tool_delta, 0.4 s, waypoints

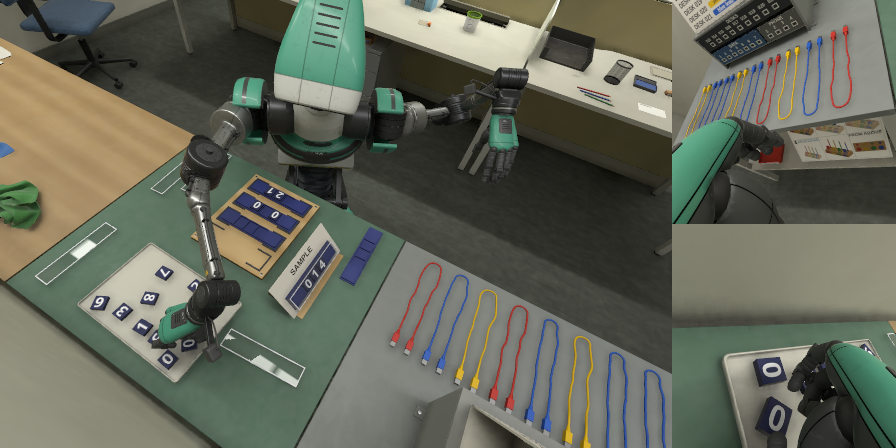R -267 791 218, 0 100 0, -97 0 -23, 25, tips 17 19 106, 17 75 108, 6 44 74, -10 41 66, -22 39 60. L 465 606 678, 0 100 0, -1 0 100, 96, tips 15 12 123, 21 -106 124, 4 -106 125, -13 -107 122, -28 -104 102. Base. Camera 821, 7 81 59, 100 -9 0

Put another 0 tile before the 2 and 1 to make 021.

R498503520500500500499t500500500i500501500m500500500r500500500l500500500 L500500500 B500500500
